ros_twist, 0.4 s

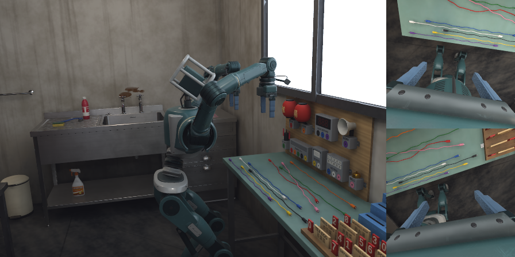R 352 -328 433, 0 0 -100, 0 -100 0, 110. L 285 46 409, 0 0 -100, 0 -100 0, 110. Base. Camera -130 -1827 717, 10 97 -22, 99 -11 -4

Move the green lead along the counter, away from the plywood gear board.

right_twist: {linear: {x: 0.000, y: 0.000, z: 0.000}, angular: {x: 0.00, y: 0.00, z: 0.00}}
right_gripper: {position: 0.110}
left_twist: {linear: {x: 0.000, y: 0.000, z: 0.000}, angular: {x: 0.00, y: 0.00, z: 0.00}}
left_gripper: {position: 0.110}
cmd_vel: {linear: {x: 0.103, y: -0.141}, angular: {z: 0.122}}
